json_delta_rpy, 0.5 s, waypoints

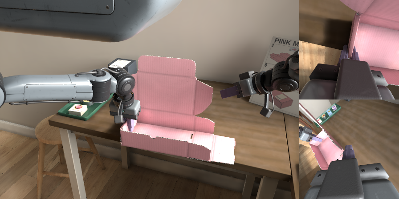R 488 -203 883, 35 76 -55, 85 -50 -15, 0. L 362 105 753, 22 4 -97, 6 -100 -2, 13. Base. Camera -336 -243 1289, 82 31 -48, 35 -94 -1

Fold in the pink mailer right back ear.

{"right": {"position": {"x": 15.8, "y": 30.8, "z": -105.6}, "rotation": {"roll": 2.3, "pitch": 15.0, "yaw": -19.5}}, "left": {"position": {"x": -1.5, "y": 0.8, "z": -2.8}, "rotation": {"roll": 1.3, "pitch": 0.2, "yaw": -0.4}, "grip": 0.00}, "base": {"forward": 0.0, "left": -0.1, "turn_left": 0.0}}
